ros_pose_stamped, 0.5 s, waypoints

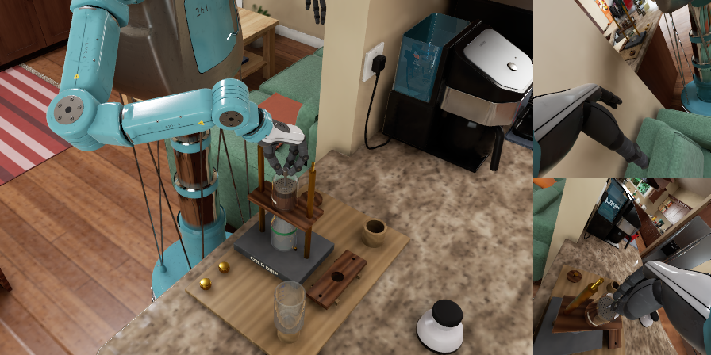R 439 -299 270, 2 3 -100, 70 71 4, 4, tips 15 36 124, 22 54 125, 4 56 125. L 200 510 243, 0 0 -100, -64 77 0, 96, tips 15 12 123, 21 -106 124, 4 -106 125. Base. Camera 738 -1031 938, -32 68 -66, 91 42 -1
right_pose: {position: {x: 0.4386, y: -0.2994, z: 0.2696}, orientation: {x: 0.380, y: 0.925, z: 0.017, w: 0.005}}
right_gripper: {position: 0.0041}
right_thumb: {thumb_x: 0.0151, thumb_y: 0.0358, thumb_z: 0.1241}
right_index: {index_x: 0.0215, index_y: 0.0539, index_z: 0.1251}
right_middle: {middle_x: 0.0043, middle_y: 0.0560, middle_z: 0.1254}
left_pose: {position: {x: 0.2001, y: 0.5096, z: 0.2429}, orientation: {x: 0.342, y: -0.940, z: -0.001, w: 0.001}}
left_gripper: {position: 0.0960}
left_thumb: {thumb_x: 0.0152, thumb_y: 0.0120, thumb_z: 0.1231}
left_index: {index_x: 0.0212, index_y: -0.1057, index_z: 0.1242}
left_middle: {middle_x: 0.0041, middle_y: -0.1062, middle_z: 0.1253}
base: {forward: 0.0000, left: 0.0000, turn_left: 0.000}

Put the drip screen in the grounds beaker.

right_pose: {position: {x: 0.4387, y: -0.2993, z: 0.2595}, orientation: {x: 0.380, y: 0.925, z: 0.017, w: 0.006}}
right_gripper: {position: 0.0000}
right_thumb: {thumb_x: 0.0171, thumb_y: 0.0488, thumb_z: 0.1201}
right_index: {index_x: 0.0205, index_y: 0.0469, index_z: 0.1231}
right_middle: {middle_x: 0.0047, middle_y: 0.0506, middle_z: 0.1230}
left_pose: {position: {x: 0.1999, y: 0.5097, z: 0.2431}, orientation: {x: 0.342, y: -0.940, z: -0.001, w: 0.001}}
base: {forward: 0.0000, left: 0.0000, turn_left: 0.001}
